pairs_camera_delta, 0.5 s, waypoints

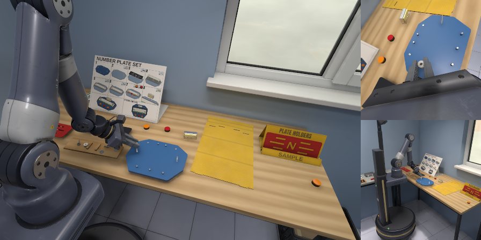R -186 97 774, 62 44 65, 35 59 -73, 16. Base. Camera 1426, 5 -80 -60

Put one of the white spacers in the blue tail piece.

position x=+0 y=+3 z=+3 rotation rx=+0.1 ry=+0.0 rz=+0.0 grip=-16 | base forward=+0 left=+0 turn_left=+0.0
